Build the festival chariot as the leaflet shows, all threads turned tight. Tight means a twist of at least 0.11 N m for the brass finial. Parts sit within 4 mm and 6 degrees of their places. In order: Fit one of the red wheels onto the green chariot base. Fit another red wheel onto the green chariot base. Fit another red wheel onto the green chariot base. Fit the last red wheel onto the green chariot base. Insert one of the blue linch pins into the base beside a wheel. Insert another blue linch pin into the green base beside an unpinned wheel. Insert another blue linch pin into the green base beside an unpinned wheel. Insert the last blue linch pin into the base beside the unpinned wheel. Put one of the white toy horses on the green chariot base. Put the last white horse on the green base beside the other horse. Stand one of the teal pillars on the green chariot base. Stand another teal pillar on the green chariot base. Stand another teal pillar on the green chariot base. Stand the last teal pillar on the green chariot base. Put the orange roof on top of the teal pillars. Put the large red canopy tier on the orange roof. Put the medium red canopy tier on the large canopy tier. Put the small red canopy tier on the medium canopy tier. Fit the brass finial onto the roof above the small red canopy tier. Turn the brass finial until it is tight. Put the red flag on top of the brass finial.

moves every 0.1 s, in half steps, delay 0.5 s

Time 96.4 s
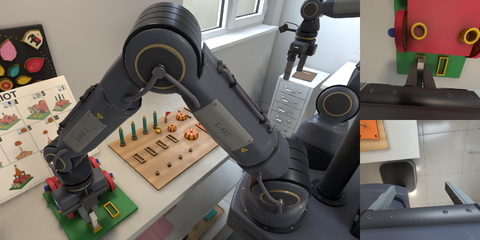C534 R616585456500600500571499570110e670510401 L449638340501600499572500570011e499521325

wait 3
L500498498
L500486498
L502466500
L502446500500500500510
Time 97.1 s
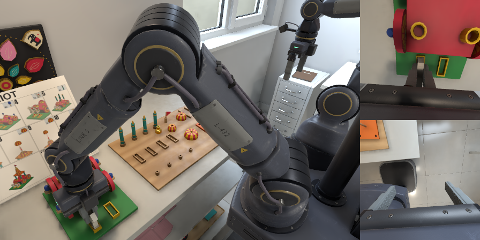C534 R616585456500600500571499570110e670510401 L449639340500600499572500570015e499522326

L502430500
L512430518
L531442549
L548462572
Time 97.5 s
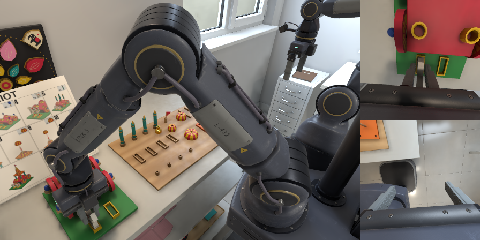C534 R616585456500600500571499570110e670510401 L449637340501600499572500570020e499522325

L553476584
L556488588
L556494588
L557496591500516500500
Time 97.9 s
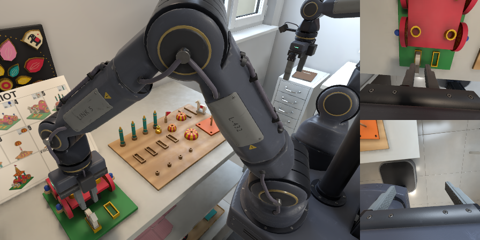C534 R616585456500600501571499570110e670510401 L450624343500600499572500570024e506516324

L557498591500546500500
L556500588502566500500e491506520
L556502588502572499500
L556502588500572498500
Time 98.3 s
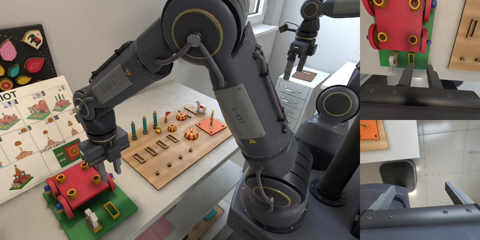C534 R616585456500600500571499570110e670510401 L462619361500600499572500570030e512512327

L557502593500572500500
L555504590502570500500
L556504588502568500500
L558504589500568500500
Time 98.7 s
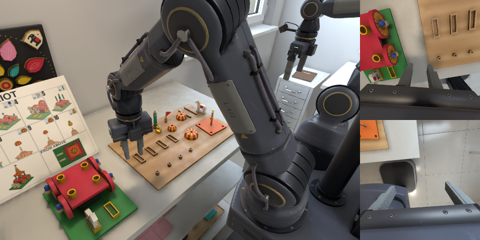C534 R616585456500600500571499570110e670510401 L474619381500600499592500540030e512512332

L556504588500568500500
L555504590500568498500
L555504586500566498500
L555506586502566500500
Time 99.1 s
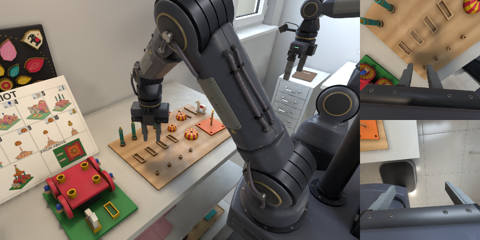C534 R616585457500600500571499570110e670510401 L486620401500600499599500487030e509514341

L557506591502568500500
L557506591500566500500
L556506588500566498500
L556506588502568499500
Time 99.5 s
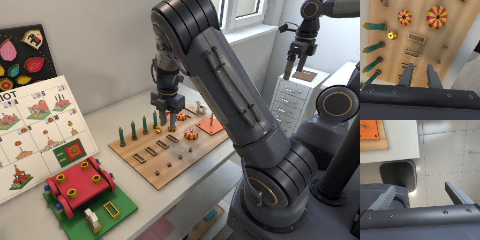C534 R616585457500600500571499570110e670510401 L498621420500600499580499440030e506519354

L555506586502566500500
L558506589502566500500
L556506588502564500500
L555506586502562499500
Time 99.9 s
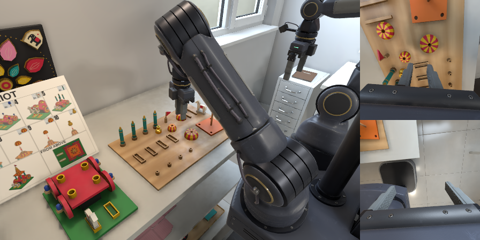C534 R616585457500600500571499570110e670510401 L511623440500600499541499409030e506527369

L553506586500562498500
L546506571500554500500
L533504550502538500500
L517502529502524500500
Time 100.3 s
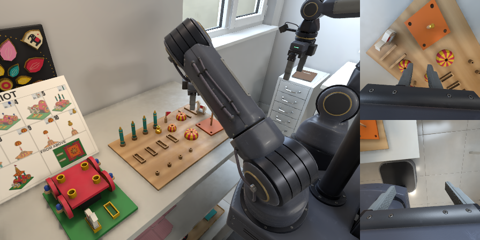C534 R616585457500600500571499570110e670510401 L523624460500600499492499400030e510538386

L506500510502510500500
hold
hold
hold
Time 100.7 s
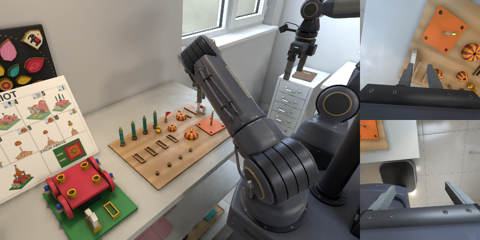C534 R616586457500600500571500570110e670510401 L534626477500600499451499413030e520550401

hold
L499498498
L497498497
hold
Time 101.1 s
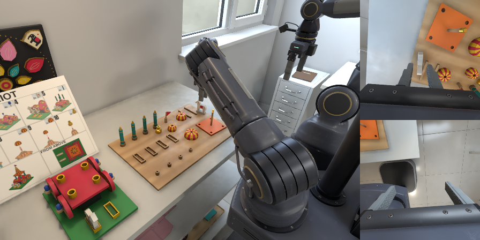C534 R616585457500600500571500570110e670510401 L535626480500600499445499416030e524554404

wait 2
L501512496
L501530496
L500546498502500500500
L500550498
L501542496
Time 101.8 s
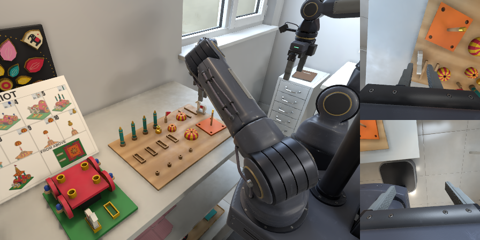C534 R616585457500600500571500570110e670510401 L534626480500600499445499416030e523554403

L501530496
L500514498
hold
hold
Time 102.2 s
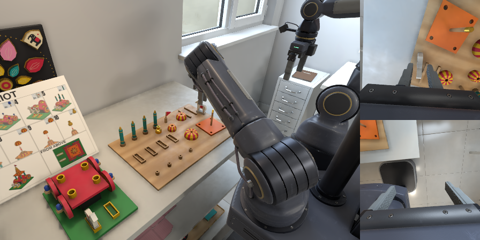C534 R616586457500600500571500570110e670510401 L535632480500600500445500416030e523556404

L501496496500500500470
hold
L500498498
hold
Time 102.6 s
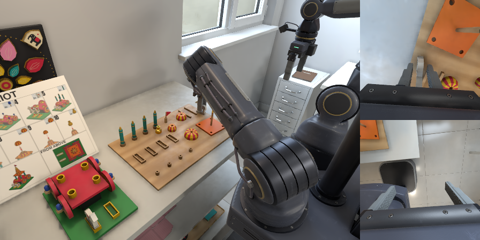C534 R616585457500600500571500570110e670510401 L535639480500600500445500416030e522559405

hold
hold
hold
hold
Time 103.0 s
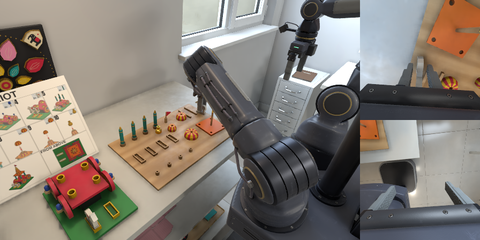C534 R616585457500600500571500570110e670510401 L535639479500600500445500416030e522559405

L499480496502492500500
L498462491502480500500
L489452477500454498500e483466479
L477450459499428498500
L462452437500420500500
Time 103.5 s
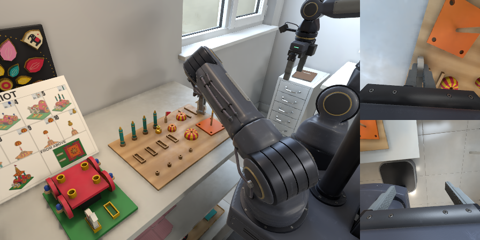C534 R616585457500600500571500570110e670510401 L535639480500600500445500416011e523559405

L453460418500424500500
L445468408500432500500
L447476406498442500500
L446482404498448500500
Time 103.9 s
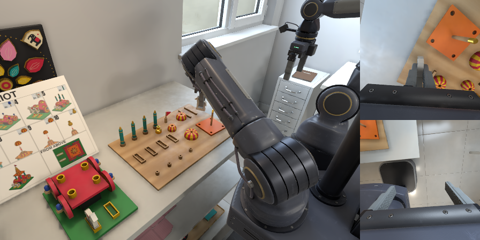C534 R616586457500600500571500570110e670510401 L533632476500600501469501405011e521554402

L446486404498454500500
L446488404500458498500
L446490404500460500500
L445490406498464500500
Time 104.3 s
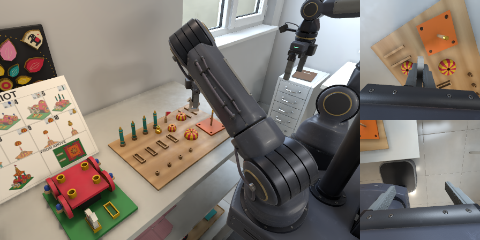C534 R616586457500600500571500570110e670510401 L523624459500600501522501403011e513538388

L444492403498466500500
L446494404500466500500
L446496402500466500500
L445496406500468500500
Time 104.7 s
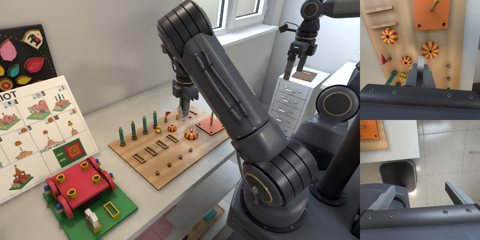C534 R616585457500600500571500570110e670510401 L511621438500600501554501416011e507527371

L444496403498468500500
L444498403498466500500
L446500404500466500500
L448500404500464500500
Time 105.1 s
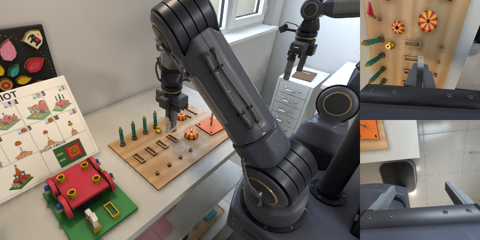C534 R616585457500600500571500570110e670510401 L499620418500600501574501433011e506519354

L447500406500462500500
L446504404498458500500
L444506403498454500500
L445508406500448502500
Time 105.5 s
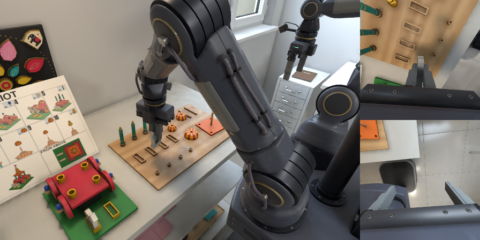C534 R616585457500600500571500570110e670510401 L486620397500600500589500454011e508515339

L445512406500442502500
L450520411500432500500
L453528418500422500500
L467534436498420500500
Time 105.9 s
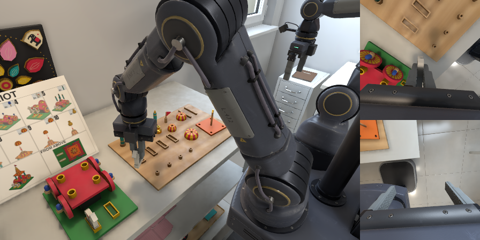C534 R616585456500600500571500570110e670510401 L475620377501600500598499483011e511513329

L477538459498424500500
L490538481500450500500
L498534493500478502500
L502522499
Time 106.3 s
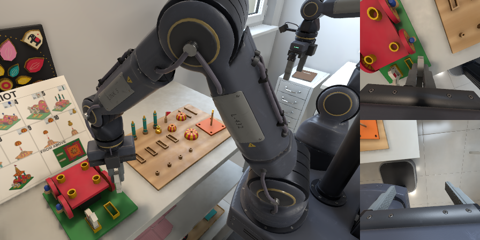C534 R616585456500600500571499570110e670510401 L463624357500600501595499530011e511513324

L502506500
hold
hold
hold
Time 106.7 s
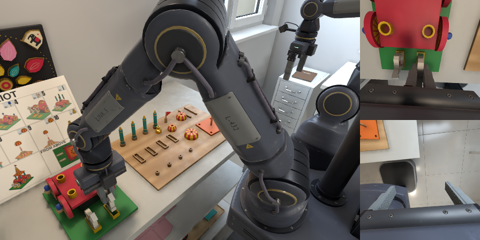C534 R616585456500600500571499570110e670510401 L458632349501600500572499569011e506516325

hold
L504500501
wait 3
L500502500
L500508500
